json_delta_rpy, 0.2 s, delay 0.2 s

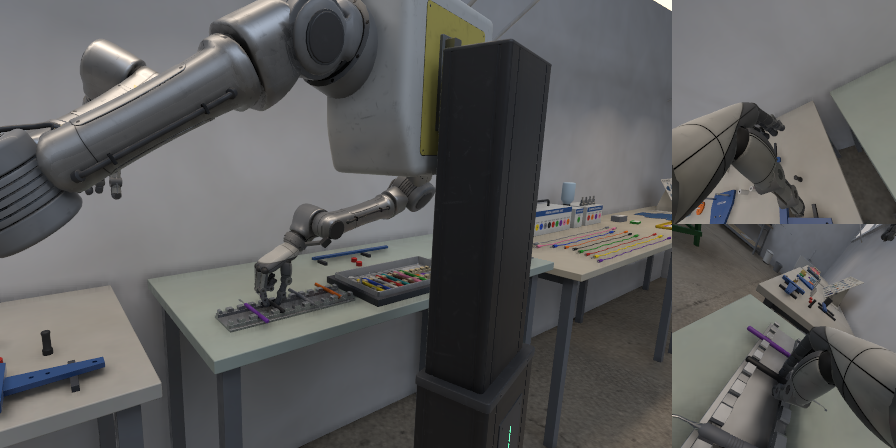R 415 -1 875, 2 7 -100, 26 96 8, 4, tips 16 36 135, 17 66 136, 7 47 80, -11 44 71. L 501 337 1174, 0 0 -100, -100 0 0, 104, tips 9 10 133, 25 -112 135, 6 -113 135, -11 -113 131. Base. Camera -341 658 1261, 63 -75 -18, -77 -64 2

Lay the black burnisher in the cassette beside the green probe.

{"right": {"grip": 0.00, "thumb": {"thumb_x": 0.4, "thumb_y": 2.6, "thumb_z": 0.1}, "index": {"index_x": -0.9, "index_y": 3.5, "index_z": 0.3}}}
